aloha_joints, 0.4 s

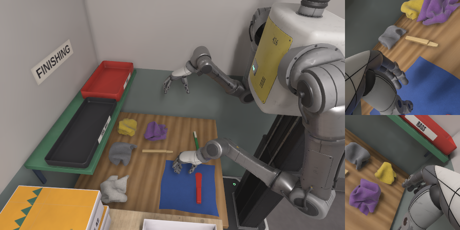R joints -10 10 -15 142 -2 -94 15, 415 -258 268, 0 0 -100, 100 0 0, 104, tips 9 -10 133, 25 112 135, 7 113 135, -11 113 131. L joints -20 13 -47 110 -30 -56 35, 343 95 69, 4 9 -100, -97 24 -2, 32, tips 15 -27 135, 25 -74 135, 6 -75 135, -11 -75 131. Torso joints 936. Base. Camera 395 632 885, 3 -75 -66, -100 -8 4
[-0.357, 0.231, -0.816, 1.926, -0.531, -0.985, 0.607, 0.31, 0.015, -0.027, 0.135, 0.025, -0.074, 0.135, 0.006, -0.075, 0.135, -0.011, -0.075, 0.131, -0.171, 0.166, -0.254, 2.474, -0.039, -1.646, 0.254, 1.00, 0.009, -0.010, 0.133, 0.025, 0.112, 0.135, 0.007, 0.113, 0.135, -0.011, 0.113, 0.131, 0.936, 0.000, 0.000, 0.000]

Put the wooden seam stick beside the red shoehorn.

[-0.145, 0.245, -0.866, 1.893, -0.250, -1.032, 0.451, 0.31, 0.014, -0.026, 0.134, 0.025, -0.074, 0.135, 0.006, -0.075, 0.135, -0.011, -0.076, 0.131, -0.171, 0.166, -0.254, 2.474, -0.039, -1.646, 0.254, 1.00, 0.009, -0.010, 0.133, 0.025, 0.112, 0.135, 0.007, 0.113, 0.135, -0.011, 0.113, 0.131, 0.936, 0.000, 0.000, 0.000]
